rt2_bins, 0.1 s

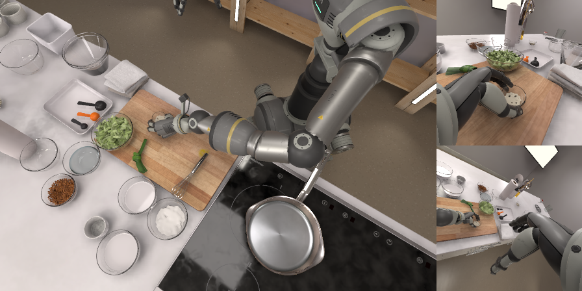R 539 42 370, 0 0 -100, 100 0 0, 81, tips 13 -10 103, 18 89 104, 3 90 105, -11 90 102, -24 88 86. L 724 136 37, 25 -70 -67, -94 -33 0, 44, tips 13 -9 105, 20 -66 106, 5 -66 105, -8 -34 56, -18 -33 50. Camera 601 595 788, -8 -39 -92, -98 20 0

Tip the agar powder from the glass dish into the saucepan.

0 128 128 128 128 128 128 0 128 128 128 128 128 128 128 128 128 128 128 128 128 128 128 128 128 128 128 128 128 171 128 131 128 128 126 128 128 128 128 128 128 128 128 128 128
